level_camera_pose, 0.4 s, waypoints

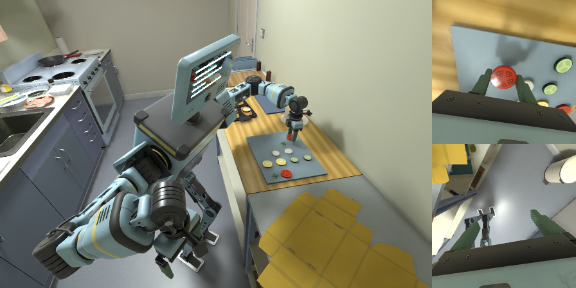R -115 567 265, 0 100 0, -52 0 -86, 110. L 394 761 995, 0 100 0, 9 0 -100, 52. Base. Camera 823, -3 62 78, 100 6 0
R471642316500600500448500414110 L599690499500600500509500400052 B500500500

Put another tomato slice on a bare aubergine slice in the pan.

L583690532500600500509500400050
